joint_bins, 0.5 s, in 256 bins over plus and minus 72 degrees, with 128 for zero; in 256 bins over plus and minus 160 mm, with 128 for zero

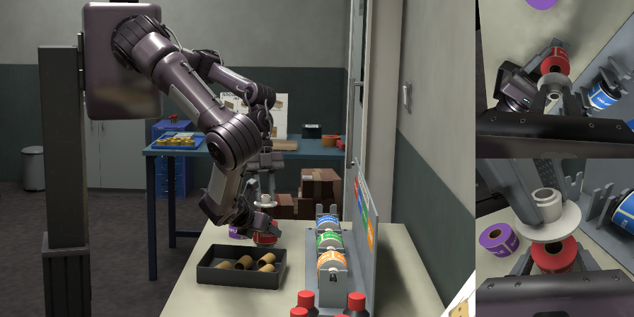R joints 43 39 -115 96 34 -23 -125, 421 -14 58, 65 55 -52, 65 -76 0, 67. L joints 72 30 -97 100 -57 -10 64, 419 -10 152, 1 -36 -93, 100 0 1, 27. Torso joints 920. Base. Camera -73 -1640 614, 24 95 -20, 97 -25 0

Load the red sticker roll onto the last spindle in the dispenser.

128 128 128 128 128 128 128 133 127 128 128 127 129 128 127 3 128 128 128 128
